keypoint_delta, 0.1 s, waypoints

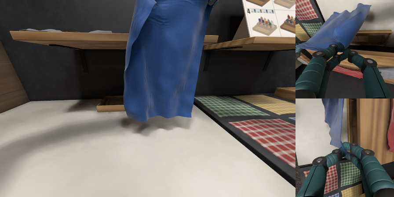R 144 -129 285, -35 88 32, -8 -37 93, 0, tips 0 -4 145, 12 2 148, -12 2 146. L -12 -130 274, 28 88 39, -96 24 15, 0, tips 0 5 146, 12 -7 148, -12 0 147. Base. Head -5 22. Camera 249, 0 38 93, 100 0 0

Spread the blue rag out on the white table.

R499500500t500524485i500479488m500482490 L499500501500500498500500498t500487494i500514494m500509496 B500500500 E502501
